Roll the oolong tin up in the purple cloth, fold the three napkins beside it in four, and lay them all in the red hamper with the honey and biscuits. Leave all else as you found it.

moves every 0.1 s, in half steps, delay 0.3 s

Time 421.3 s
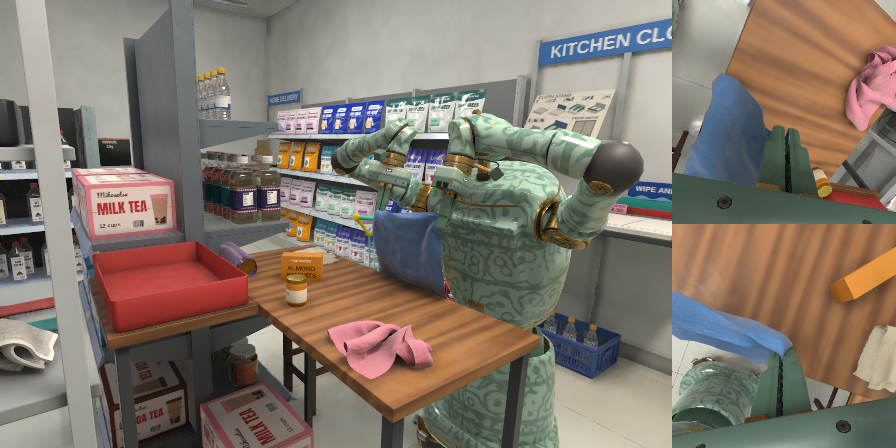C511 R528547516477596484408484536002e507515586 L559548472477596484439472426002e623510432

R464524474503500497500e494522485 L466524473503502497500
R464526474e493524483 L464526475503500497500
R464528475501500497500 L464526475501500497500
R465526477503500497500 L464526475501500497500
R467522477503500497500 L467524477504500499500
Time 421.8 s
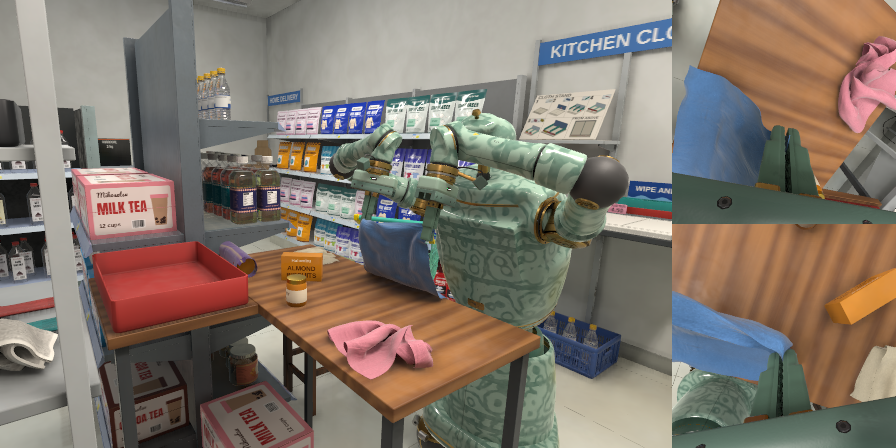C511 R518553510480597486408486535002e506519583 L549553465480597486438476425002e617517431

R470522478501500497500 L470522478504500499500
R470520480 L471518477
R471518481500500500500 L472516479499500498500
R473516481502500499500 L473516481
R475516480 L473516481500500500500
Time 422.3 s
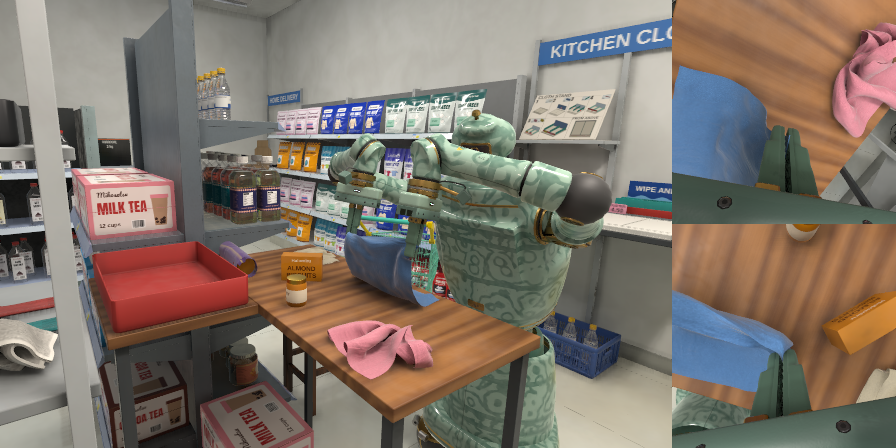C511 R508561502483598488407488535002e505525578 L538561458483598489437480424002e610525431

R476516482 L475514480502500499500
R476514482500500500500 L476514484
R476512484 L477512485
R477512485501500497500 L478510483500500500500
R480510487 L479510485
